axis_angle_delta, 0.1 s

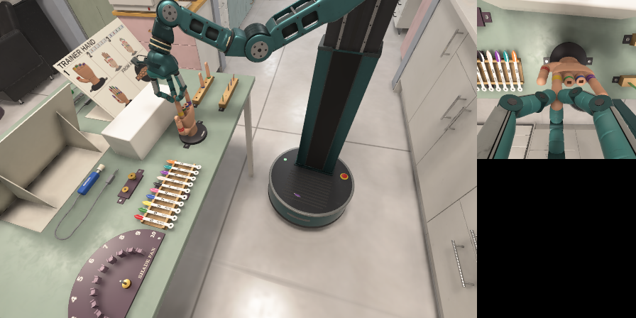R 430 -485 1074, 0 3 -100, -92 38 1, 6, tips 0 -10 152, 9 5 151, -11 7 151. Base. Camera 922 9 1556, -54 -30 -79, -41 91 -7

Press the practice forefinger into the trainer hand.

position: 0.0 0.0 -1.2; rotation: 0.64 0.77 0.04 0.7; gripper: 0.0; thumb: -0.1 1.4 -0.7; index: -1.8 -1.0 -1.2; middle: 1.9 -1.1 -1.1
